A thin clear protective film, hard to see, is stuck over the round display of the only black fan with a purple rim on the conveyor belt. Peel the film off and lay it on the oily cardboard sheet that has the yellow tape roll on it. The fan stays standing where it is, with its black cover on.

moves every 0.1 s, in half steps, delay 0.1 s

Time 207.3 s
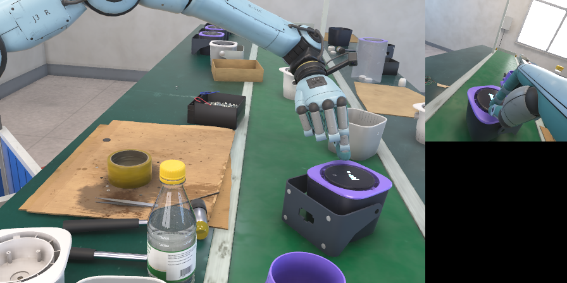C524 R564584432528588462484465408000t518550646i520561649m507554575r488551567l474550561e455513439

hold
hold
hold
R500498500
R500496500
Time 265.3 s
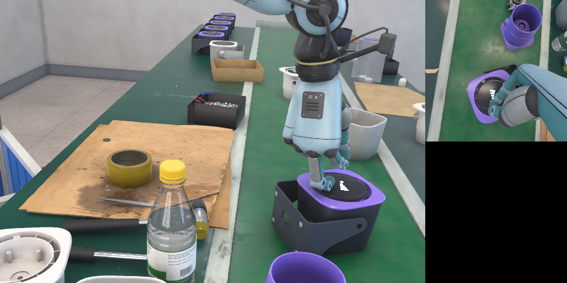C524 R557578412548573548467566433012t518550646i520562649m506599649r488551567l474550561e431491404

R499476492485500504500m501509499
R496476489488500503500m497501501
R496478489m496495502
R496484492494500501500
hold
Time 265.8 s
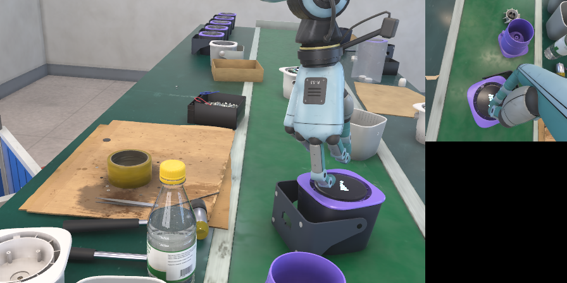C524 R557575410546578541465559427015t518550646i520562649m506605648r488551567l474550561e431490405

hold
hold
hold
hold
hold
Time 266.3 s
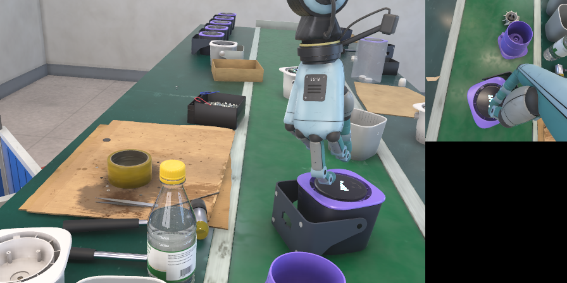C524 R556574410546579541465558427014t518550646i520561649m505604649r488551567l474550561e431490406

hold
hold
hold
hold
hold
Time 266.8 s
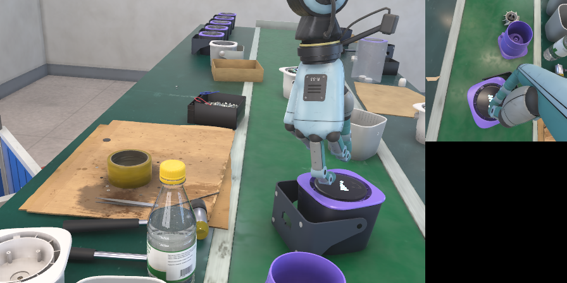C524 R556574410546579541465558427014t518550646i520561649m505604649r488551567l474550561e431490406

hold
hold
hold
hold
hold
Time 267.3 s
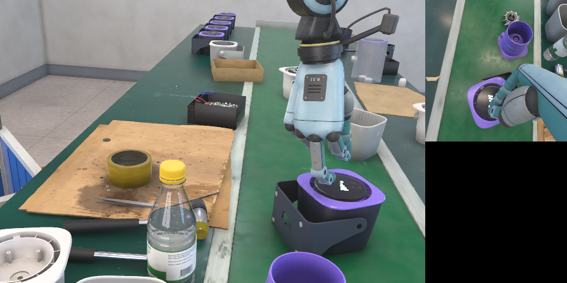C524 R556574410546579541465558427014t518550646i520561649m505604649r488551567l474550561e431490406

hold
hold
hold
hold
hold
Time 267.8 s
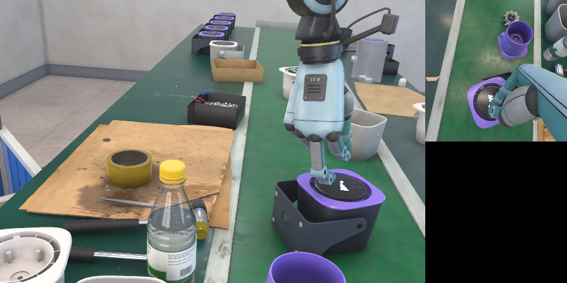C524 R556574410546579541465558427014t518550646i520561649m505604649r488551567l474550561e431490406

hold
hold
hold
hold
hold
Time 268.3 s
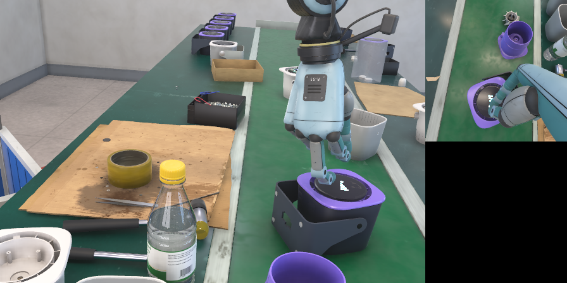C524 R556574410546579541465558427014t518550646i520561649m505604649r488551567l474550561e431490406

hold
hold
hold
hold
hold
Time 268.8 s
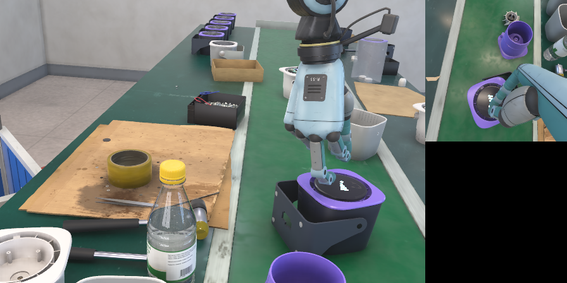C524 R556574410546579541465558427014t518550646i520561649m505604649r488551567l474550561e431490406

hold
hold
hold
hold
hold
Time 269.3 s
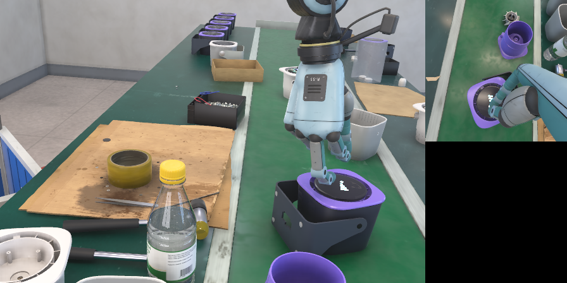C524 R556574410546579541465558427014t518550646i520561649m505604649r488551567l474550561e431490406

hold
hold
hold
hold
hold
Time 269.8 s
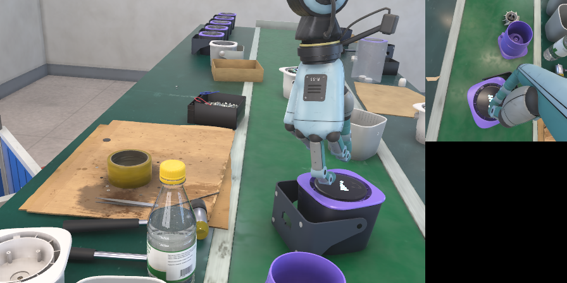C524 R556574410546579541465558427014t518550646i520561649m505604649r488551567l474550561e431490406

hold
hold
hold
R499490494
R497482490
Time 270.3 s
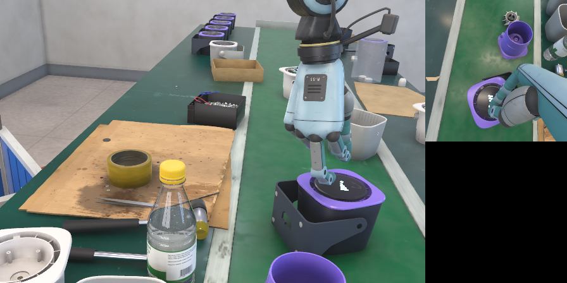C524 R556574410546579541465558427014t518550646i520561649m505604649r488551567l474550561e431490406

R495474486
R494472488
R496472489
R497474490
hold
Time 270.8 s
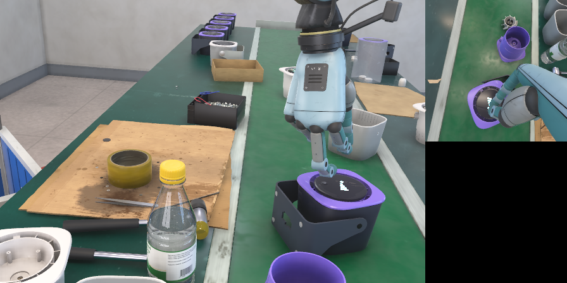C524 R556569408547579541465559427014t518550646i520561649m505604649r488551567l474550561e429489405

hold
hold
R500498500
hold
hold
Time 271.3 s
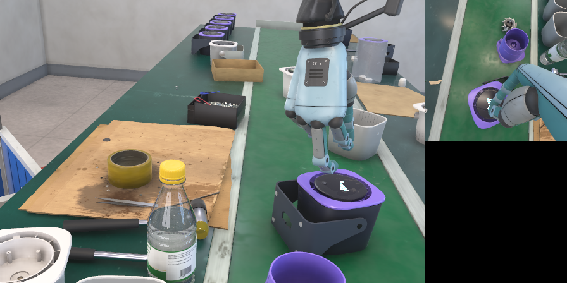C524 R556567407546579541465558427014t518550646i520561649m505604649r488551567l474550561e429488405

hold
hold
hold
hold
hold
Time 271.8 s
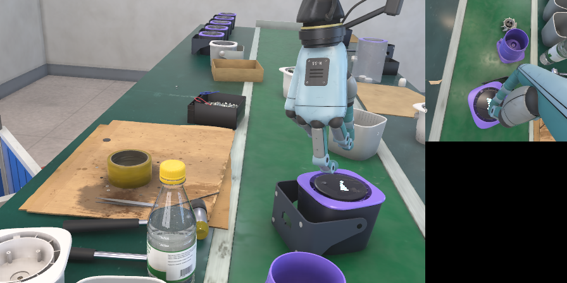C524 R556567407546579541465558427014t518550646i520561649m505604649r488551567l474550561e429488405

hold
hold
hold
hold
hold
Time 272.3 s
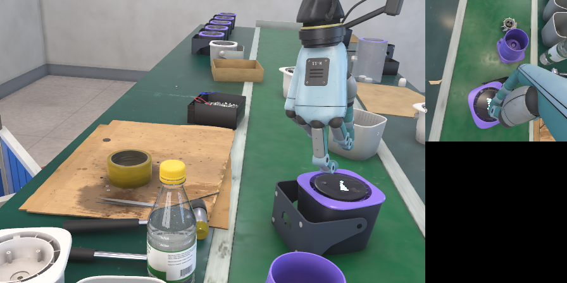C524 R556567407546579541465558427014t518550646i520561649m505604649r488551567l474550561e429488405

hold
hold
hold
hold
hold
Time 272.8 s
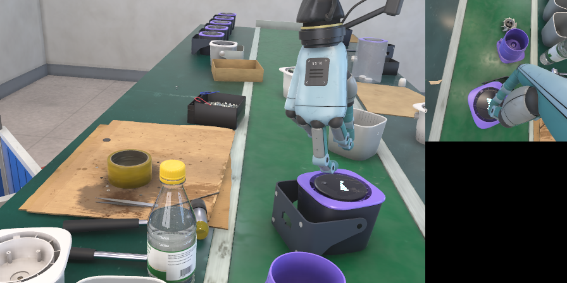C524 R556567407546579541465558427014t518550646i520561649m505604649r488551567l474550561e429488405

hold
hold
hold
hold
hold
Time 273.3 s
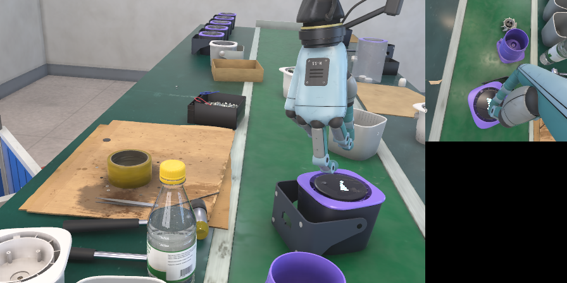C524 R556567407546579541465558427014t518550646i520561649m505604649r488551567l474550561e429488405

hold
hold
hold
hold
hold
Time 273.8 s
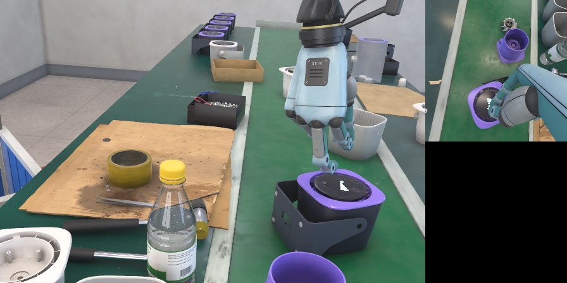C524 R556567407546579541465558427014t518550646i520561649m505604649r488551567l474550561e429488405

hold
hold
hold
hold
hold
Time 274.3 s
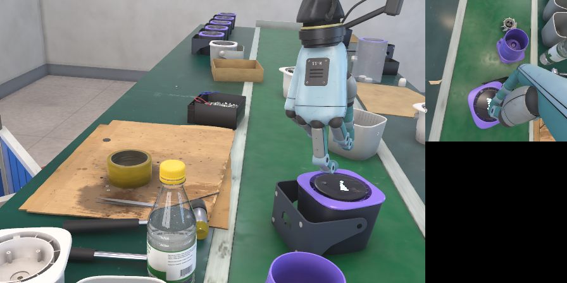C524 R556567407546579541465558427014t518550646i520561649m505604649r488551567l474550561e429488405

hold
hold
hold
hold
hold
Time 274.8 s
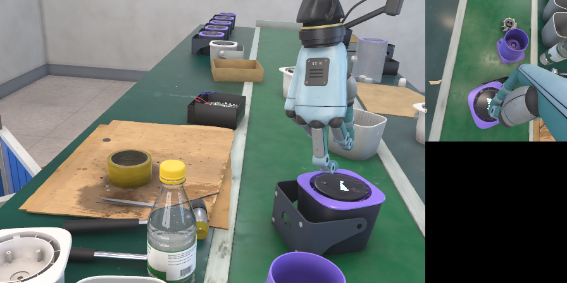C524 R556567407546579541465558427014t518550646i520561649m505604649r488551567l474550561e429488405

hold
hold
hold
hold
hold
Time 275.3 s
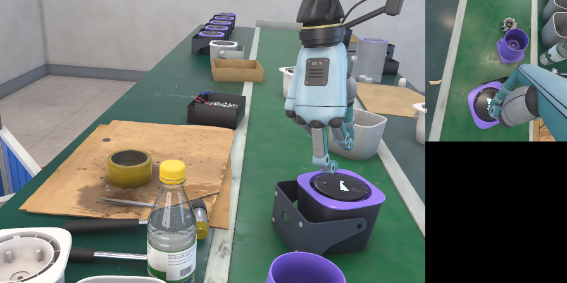C524 R556567407546579541465558427014t518550646i520561649m505604649r488551567l474550561e429488405

R498484499
R498470496
R498450496503500500500
R500440497
R500432500506500499500
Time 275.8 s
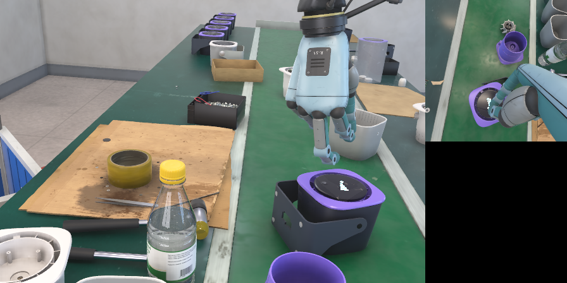C524 R555562407547578541465559427014t518550646i520561649m505604649r488551567l474550561e428488404

R502430504506500499500
R501432506507500498500
R501440508
R502458507504500498500
hold
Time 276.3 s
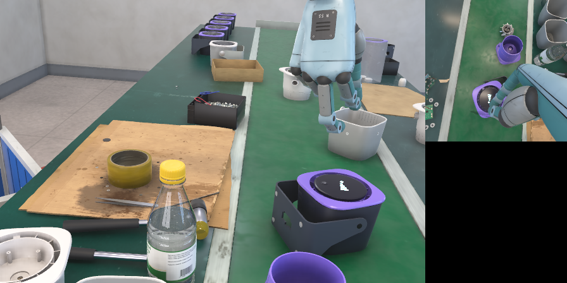C524 R556549408547576544466562429014t518550646i520561649m505604649r488551567l474550561e427486404

hold
hold
hold
hold
hold
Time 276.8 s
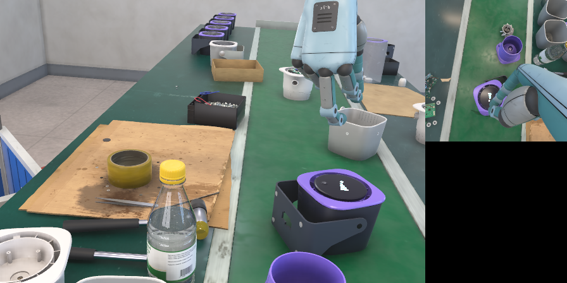C524 R556548408548576544466562430014t518550646i520561649m505604649r488551567l474550561e427486404

hold
hold
hold
hold
hold
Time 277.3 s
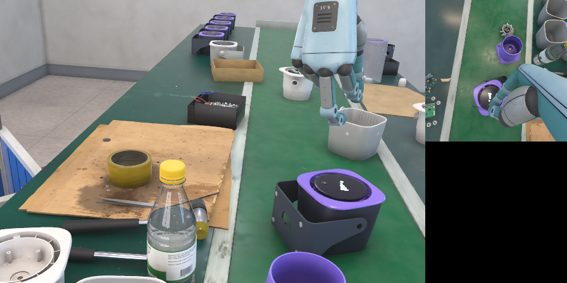C524 R556548408548576544466562430014t518550646i520561649m505604649r488551567l474550561e427486404

hold
hold
hold
hold
hold
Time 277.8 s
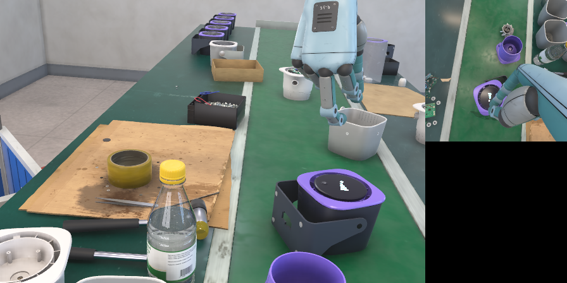C524 R556548408548576544466562430014t518550646i520561649m505604649r488551567l474550561e427486404

hold
hold
hold
hold
hold
